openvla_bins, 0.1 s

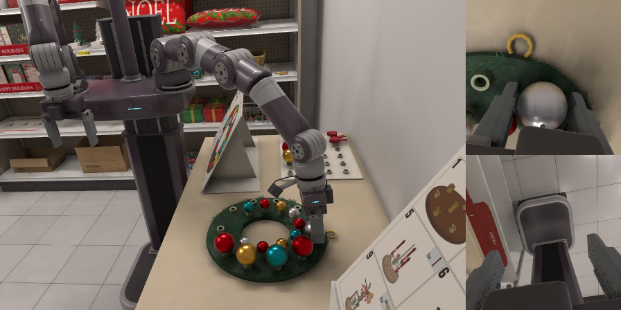R -427 -37 917, 8 88 46, -99 3 11, 94. L 203 185 833, 16 92 36, -5 37 -93, 57. Base. Camera 616, -8 -88 -46

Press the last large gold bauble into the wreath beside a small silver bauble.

128 128 128 128 128 128 255 128 125 127 128 128 128 153 128 128 128
